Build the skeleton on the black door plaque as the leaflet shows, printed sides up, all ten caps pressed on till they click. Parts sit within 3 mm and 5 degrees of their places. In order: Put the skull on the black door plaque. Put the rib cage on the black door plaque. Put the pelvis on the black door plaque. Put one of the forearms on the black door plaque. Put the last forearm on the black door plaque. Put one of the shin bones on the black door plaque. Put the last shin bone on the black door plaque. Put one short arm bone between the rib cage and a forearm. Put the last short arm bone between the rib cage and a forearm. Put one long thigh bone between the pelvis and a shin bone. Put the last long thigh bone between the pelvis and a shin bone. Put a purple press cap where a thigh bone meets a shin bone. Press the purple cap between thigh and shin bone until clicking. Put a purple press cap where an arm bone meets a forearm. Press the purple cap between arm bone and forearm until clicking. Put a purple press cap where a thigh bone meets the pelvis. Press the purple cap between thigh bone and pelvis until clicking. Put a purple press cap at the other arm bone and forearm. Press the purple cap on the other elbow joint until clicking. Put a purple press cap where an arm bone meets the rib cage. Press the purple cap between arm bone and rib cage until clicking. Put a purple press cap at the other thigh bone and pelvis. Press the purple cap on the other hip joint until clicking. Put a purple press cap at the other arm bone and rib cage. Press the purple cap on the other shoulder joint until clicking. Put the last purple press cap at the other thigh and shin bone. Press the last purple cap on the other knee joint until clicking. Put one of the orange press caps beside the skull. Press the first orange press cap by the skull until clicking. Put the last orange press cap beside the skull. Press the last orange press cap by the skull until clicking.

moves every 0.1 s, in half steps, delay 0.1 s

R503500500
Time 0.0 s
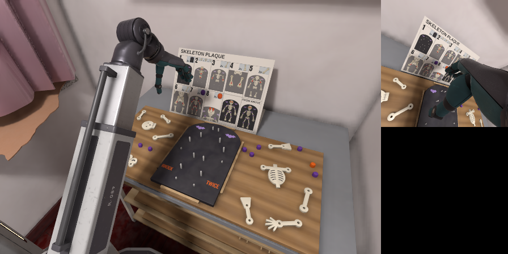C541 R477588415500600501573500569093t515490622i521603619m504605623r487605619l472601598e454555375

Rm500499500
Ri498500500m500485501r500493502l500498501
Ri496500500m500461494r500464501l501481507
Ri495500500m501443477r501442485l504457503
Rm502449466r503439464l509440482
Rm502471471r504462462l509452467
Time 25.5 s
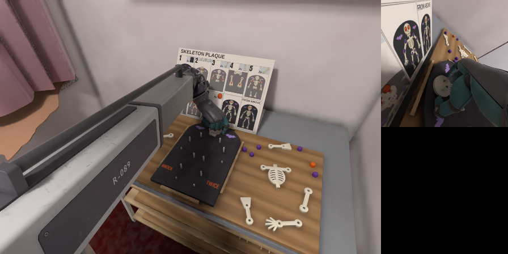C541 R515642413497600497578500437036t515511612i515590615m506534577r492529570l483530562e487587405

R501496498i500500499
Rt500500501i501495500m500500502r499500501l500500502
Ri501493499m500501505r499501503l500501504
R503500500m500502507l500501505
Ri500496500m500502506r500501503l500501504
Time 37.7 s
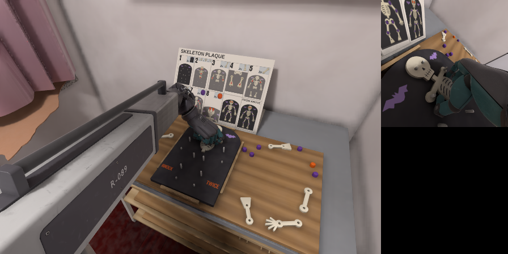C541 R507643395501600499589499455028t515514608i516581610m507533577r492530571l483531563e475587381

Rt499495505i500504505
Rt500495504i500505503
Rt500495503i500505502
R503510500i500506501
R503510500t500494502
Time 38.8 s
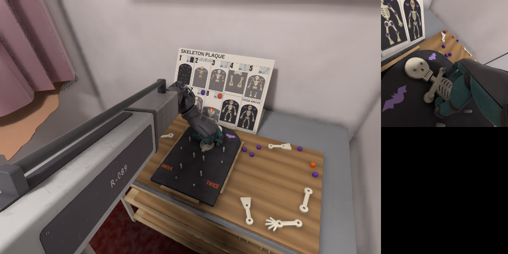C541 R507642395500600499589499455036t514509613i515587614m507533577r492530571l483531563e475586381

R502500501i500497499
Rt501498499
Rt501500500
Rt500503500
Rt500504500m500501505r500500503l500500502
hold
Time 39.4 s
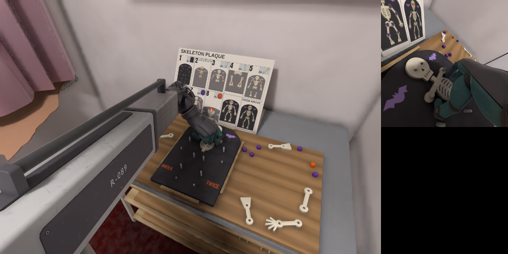C541 R507642395501600499589499455036t514508613i515584613m507533577r492530571l483531563e475586381

R501494498m500502505l500500502
R501488498m500502504r499501503l499501504
R503480500m500502504r499501503
R503472500m500501504r499501503
R500470500i500501500r500501502l500501502
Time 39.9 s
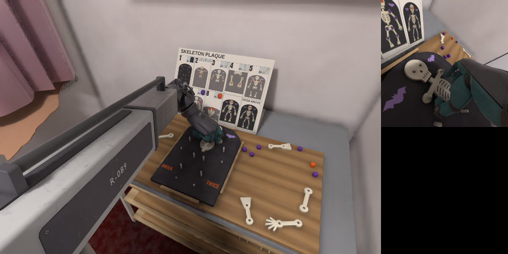C541 R507639395501600499589499455035t514510613i515584613m507536585r491531576l482532567e475584381

R496470499l500501502
R482476497500502500500r500500501l501500503
R461484492500506500500
R437494485500508500500
R414498480500508500500
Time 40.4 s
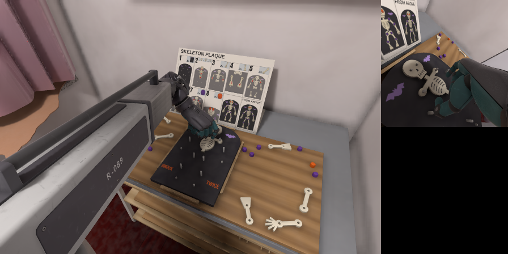C541 R501633394501600499588499453035t514510613i515585613m507536586r491531578l482532570e471578381

R396498477499510502500
R389498477500512503500
R384500476500512503500
R383500475500512500500
R383500475500512500500
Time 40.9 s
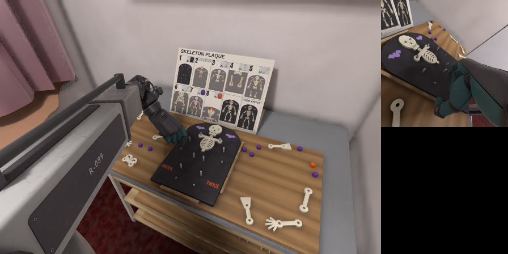C541 R469632388501600500583499444035t514510613i515585613m507536586r491531579l482532570e444577376

R384500476500512503500
R386508477500512503500
R389522477500512503500
R404532480500510503500
R424532485499508502500
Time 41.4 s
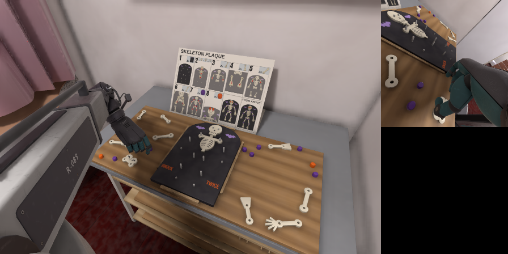C541 R442635382501600501577499436035t514510613i515585613m507536586r491531579l482532570e424579373

R448524490
R472514495499502504500
R490506497499502504500
hold
hold
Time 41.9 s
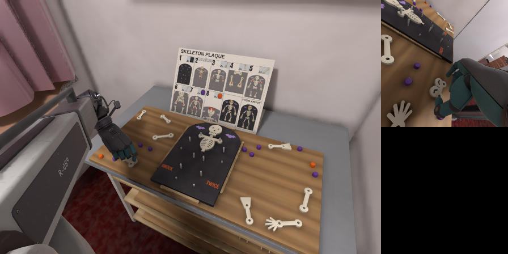C541 R432640380500600500575500434035t514510613i515585613m507536586r491531579l482532570e415583372

hold
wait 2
R501512498
R502522497500498500500
R502526497
R504524498
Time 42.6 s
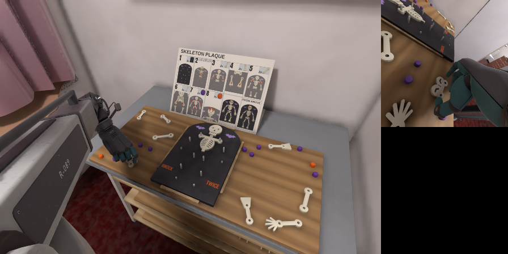C541 R432643380500600500575500434035t514510613i515585613m507536586r491531579l482532570e415585372

R503520500
R503514500
hold
Rt501499501
hold
hold
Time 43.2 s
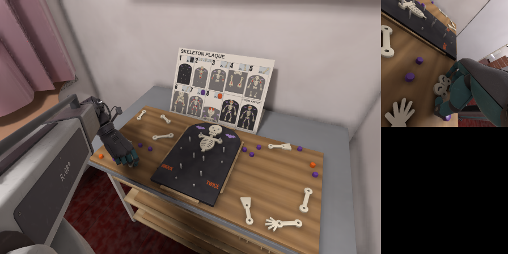C541 R432646380500600500576500434035t515510612i515585613m507536586r491531579l482532570e415588372

R503508500t501504495i500496495
R503512500t502506495i501495493
R503512500t501506495i501495493
R503508500t501505497i501495496
R503506500t500501501i500498501
Rt500502501i500497502m500499497r500499496l501500498
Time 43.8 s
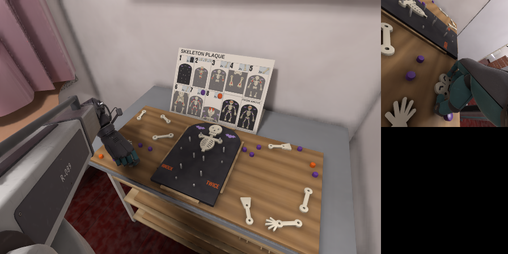C541 R432648380500600500576500434028t516516607i516581606m507536586r491531579l482532570e415590372

Rt500501501i500496501m500498496l501499497
Rm500498496r500499496l501499496
Rm500498496r500499496l501499497
hold
Rm500499496r500499496l501500498
hold
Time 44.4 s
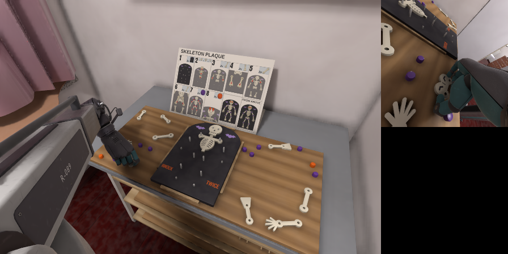C541 R432648380500600500575500434026t516515607i516580608m507533579r492530572l483530564e415590372

hold
R503500500m500500498r500500497l501501499
R503492500
R503480500r500500497
R503470500t500503499i501497499
R507460500
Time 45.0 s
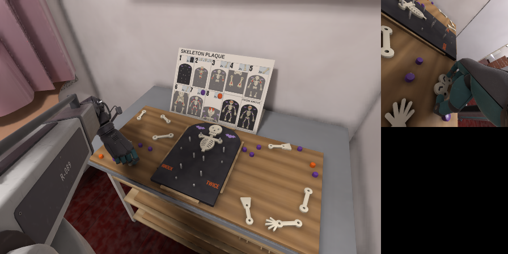C541 R432645380500600500576500434027t516515608i516580608m507533577r492530570l483531562e415588372

R514452500
R534460500500496500500
R557472499500494500500
R586484497500492500500
R606492497500490500500
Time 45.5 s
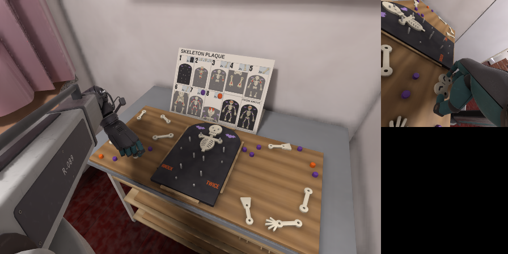C541 R440636379500600500577500437026t516515607i516580608m507533577r492530570l483531562e420580371

R618496496500488500500
R623498497501486498500
R627498495501486498500
R628500496501486498500
R623500497501486498500
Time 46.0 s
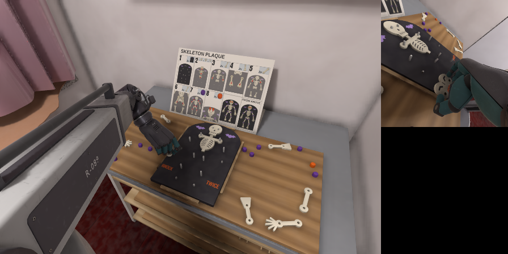C541 R472635378499600500584501446026t516515607i516580608m507533577r492530570l483531562e444578366

R614500498500488497500
R596504497500490497500
R574506499501492498500
R546508498
R524506500
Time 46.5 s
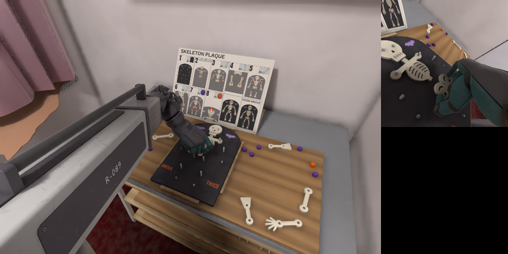C541 R496635378499600500589501454026t516515607i516580608m507533577r492530570l483531562e465579364

R509504501
hold
hold
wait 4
R502504497497500500500
R503506495
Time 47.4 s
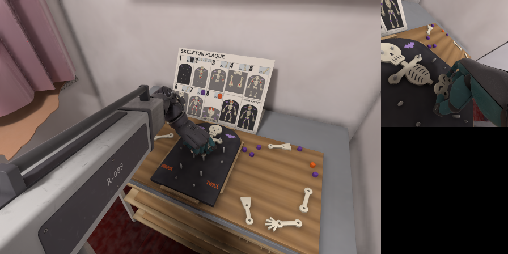C541 R498636378500600500589500454026t516515607i516580608m507533577r492530570l483531562e467580363

R502506497499500502500
R501506498
R503506500
R503506500
R503506500
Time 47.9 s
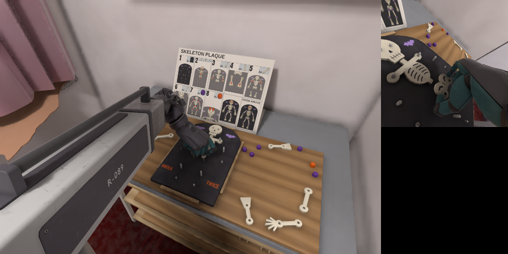C541 R498638377499600499589500454026t516515607i516580608m507533577r492530570l483531562e467581363

R502508501
R503508500
R503508500
hold
hold
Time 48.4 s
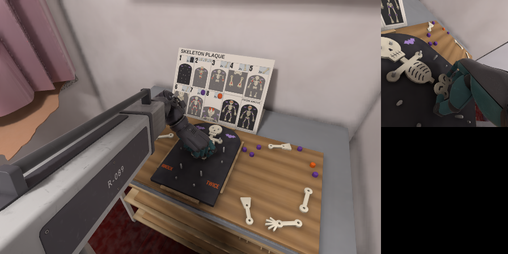C541 R498640377500600499589500454026t516515607i516580607m507533577r492530570l483531562e467583364

hold
hold
hold
hold
R503506500
R503514500
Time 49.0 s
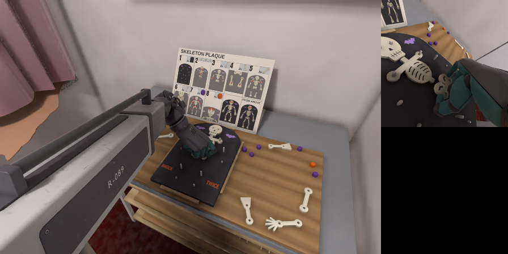C541 R498640377500600499589500454026t516515607i516580607m507533577r492530570l483531562e467583364

R503518500
R503516500
R501512498
R501508498
hold
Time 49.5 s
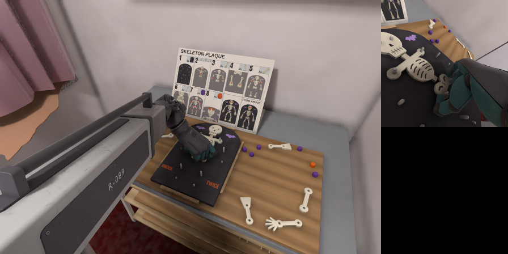C541 R498644377500600499589500454026t516515607i516580607m507533577r492530570l483531562e467586364

hold
hold
Rt501502500i500499500r500500499
R502502501t499500500i500501500r500500499l499500500
Rt500499500i500501501r499500500l499500500
Rt499498501i500501502r499500500l501500500
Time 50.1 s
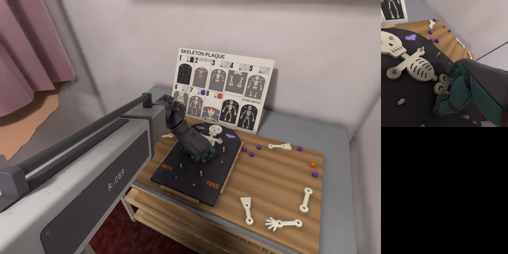C541 R498644377500600499589500454028t516515607i516581608m507533577r492530570l482531562e467586364

Ri500501503r500500501l501500500
Rt499498502i499501503r501500500
Rt500497504i500503505
Rt500498503i500504505
Rt500497503
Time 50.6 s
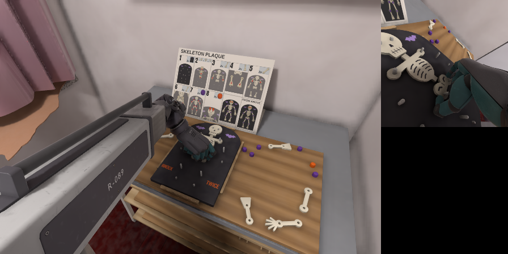C541 R498643377500600499589499454029t515513610i516581612m507533577r492530570l483531562e467586364

Rt500497502i500505503
Rt500497502i500506503
R503510500t500496502i500507502
R501510498
R501508498t500496501i500508501
Ri500509501
R503506500i500508500
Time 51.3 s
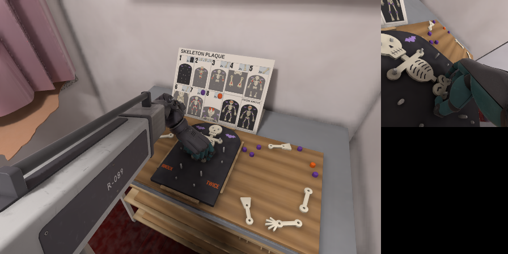C541 R498642377500600499589499454031t515512613i516582615m507533577r492530570l483531562e467585364

R503504500i500508499
R503500500t500497500
Ri500501499
Ri500495499
Rt500501500i500494499m500500502r499500501l500500502
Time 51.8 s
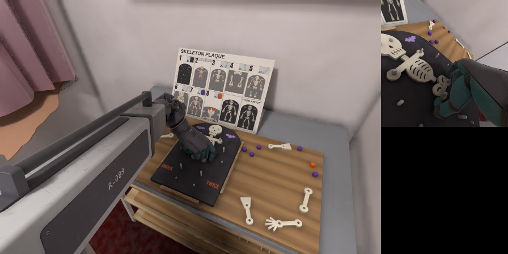C541 R498642377500600499589500454038t515508613i516590614m507533577r492530570l483531562e467585364

hold
Rt500502500r500500501
hold
hold
R503490500i499500500m500501503r500501502l500501502
R503482500m500502506r499501503
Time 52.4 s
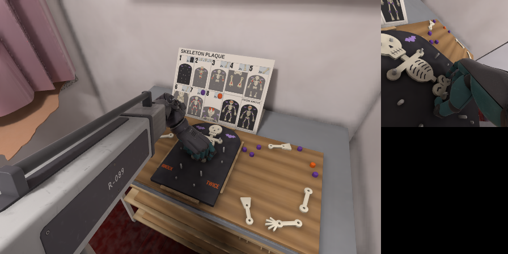C541 R498642377500600499589500454034t515510613i516584613m507533578r492530572l482531563e467585364

R502474501m500503506l500501504
R502472501t500502497i500498497m500502506r499501504l500501506
R504476498500498500500t501506494i501495492
R509486491500494500500t501509493i501492492
R521492481500482500500t502510494i502491495
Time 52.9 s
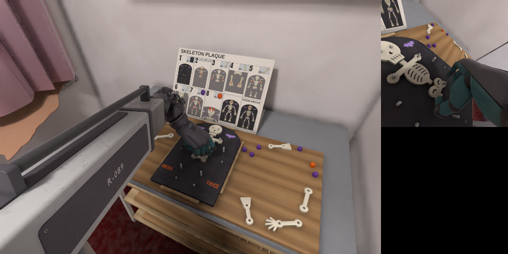C541 R498636377500600499589500454031t515513610i515582610m507536587r491531578l482532569e467579363

R535494468500470500500t501510497i501490499
R551496450500456500500t501510498i501489500
R564500442500442500500t500503499i500497499m500500499
R581500455500434500500t501510496i502490495m500499497r501499496l501500498
R598500477500430500500t500498500i500498500m500501500r500500499l500500501
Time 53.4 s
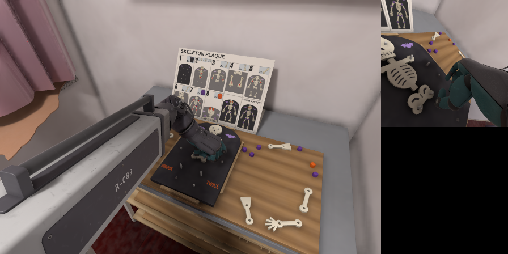C541 R510635366499600499600500491010t517527604i517568605m507536587r491532578l482532570e477577341

R612502484502430501500t500500501i500498501
R620502477502430501500t500499501i500500501r500500501
R616502462503432500500t501508497i502490496m500499498r500499497l501500499
R610500443503434500500t501500500i500501500m499500500r500499500l500500501
R595500426503438500500t500499501
